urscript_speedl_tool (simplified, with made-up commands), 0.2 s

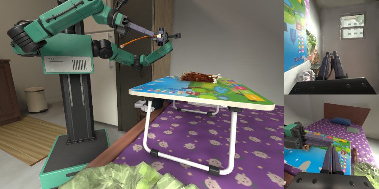R 36 -108 563, 91 38 -16, -17 0 -98, 2. L 73 -103 566, -15 14 -98, 1 -99 -14, 12. Camera 835, 0 23 97, 100 0 0

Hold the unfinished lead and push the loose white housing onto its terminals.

right: speedl(in_tool([0.000, 0.000, 0.000, 0.00, 0.00, 0.00]), a=5)
right: rq_move(255)
left: speedl(in_tool([0.000, 0.000, 0.000, 0.00, 0.00, 0.00]), a=5)
left: rq_move(229)
